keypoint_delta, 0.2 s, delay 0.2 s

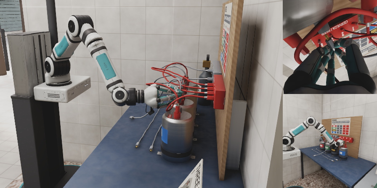R 162 353 1125, 100 -3 1, -3 -97 23, 10, tips 0 -8 149, 26 -5 145, 17 14 149, 0 10 151, 1 1 147. Base. Camera 635, 0 29 96, 100 0 0

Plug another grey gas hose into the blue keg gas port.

R500513500501524496499474504t500530478i468507481m473472473r521462467l533510472 B500500500
